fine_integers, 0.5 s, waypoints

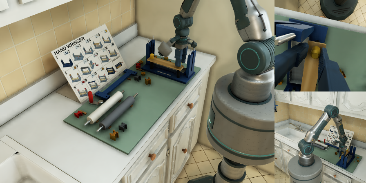R 347 -322 120, 1 0 -100, 43 90 1, 29. Base. Camera 290 936 852, 18 -78 -60, -98 -22 -2
34721,-32195,11982,6959,30516,100,2906,0,0,0

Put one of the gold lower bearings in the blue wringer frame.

41126,-29165,14468,9278,29925,-1,4107,22,9,-1
